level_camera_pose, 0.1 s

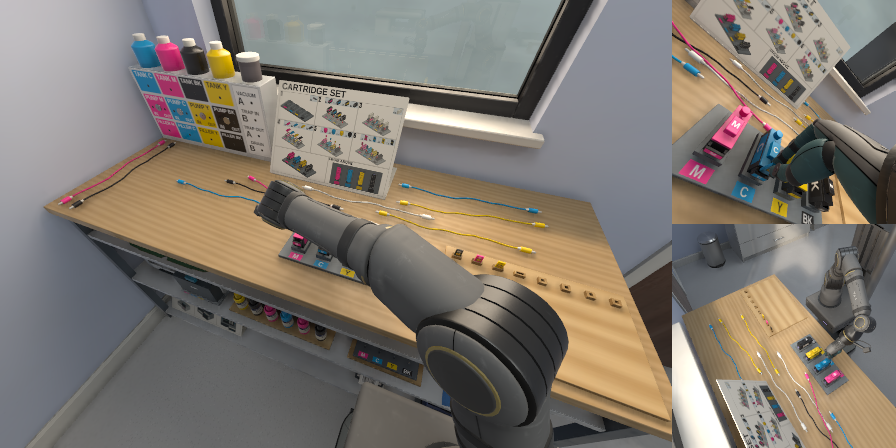R -31 463 405, 0 100 1, 58 -1 81, 0, tips 12 32 105, 15 43 105, 5 38 53. Base. Camera 553, 0 72 70, 100 0 0
R492616351500600501558499581000t500500500i500500500m500500500 B500500500

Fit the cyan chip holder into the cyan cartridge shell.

R492618351499600501558500581000t501509497i501494498
